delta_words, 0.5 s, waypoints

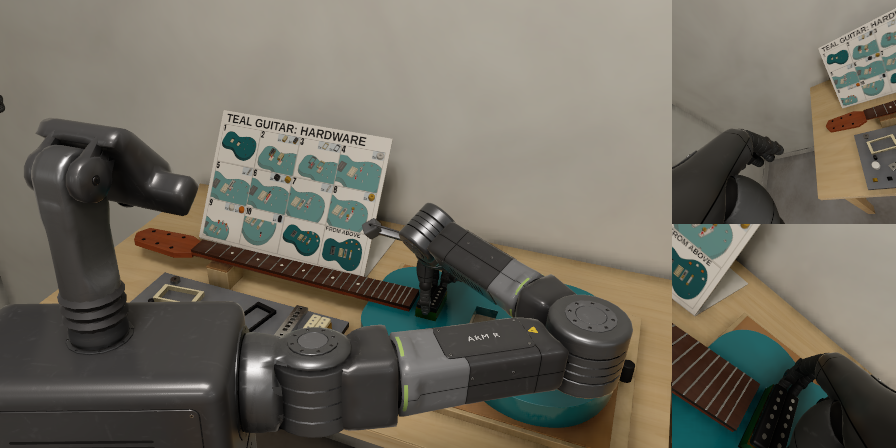R 158 737 990, 0 100 1, 40 0 92, 64, tips 16 8 125, 23 86 125, 6 86 125, -10 42 56, -22 41 51. L -527 357 921, 1 100 1, -1 1 -100, 96, tips 15 12 123, 21 -106 124, 4 -106 125, -13 -107 122, -28 -104 102. Base. Camera 817, -1 51 86, 100 2 0

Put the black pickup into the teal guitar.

R down 8 tipnear 1 close 14t501522498i499489499m500488498r500500500l501499501 L right 0 tipaway 1 B500500500
